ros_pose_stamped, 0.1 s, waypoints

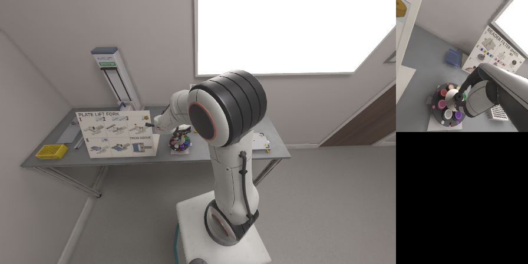R 567 80 92, 0 -1 -100, 80 -60 1, 11, tips 19 44 177, 23 88 179, 10 63 99, -14 59 88, -30 57 79. Base. Camera 15 133 767, 62 -20 -76, -31 -95 0
pose: {position: {x: 0.5668, y: 0.0804, z: 0.0922}, orientation: {x: 0.894, y: 0.448, z: -0.001, w: 0.006}}
gripper: {position: 0.0109}
thumb: {thumb_x: 0.0189, thumb_y: 0.0436, thumb_z: 0.1773}
index: {index_x: 0.0233, index_y: 0.0881, index_z: 0.1785}
middle: {middle_x: 0.0097, middle_y: 0.0635, middle_z: 0.0986}
ring: {ring_x: -0.0136, ring_y: 0.0589, ring_z: 0.0878}
little: {little_x: -0.0301, little_y: 0.0570, little_z: 0.0794}
base: {forward: 0.0000, left: 0.0000, turn_left: 0.000}

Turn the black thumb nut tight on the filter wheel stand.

pose: {position: {x: 0.5670, y: 0.0813, z: 0.0928}, orientation: {x: 0.894, y: 0.448, z: -0.001, w: 0.006}}
gripper: {position: 0.0160}
thumb: {thumb_x: 0.0213, thumb_y: 0.0392, thumb_z: 0.1774}
index: {index_x: 0.0220, index_y: 0.0925, index_z: 0.1785}
middle: {middle_x: 0.0097, middle_y: 0.0634, middle_z: 0.0978}
ring: {ring_x: -0.0136, ring_y: 0.0589, ring_z: 0.0877}
little: {little_x: -0.0296, little_y: 0.0570, little_z: 0.0796}
base: {forward: 0.0002, left: 0.0004, turn_left: 0.000}
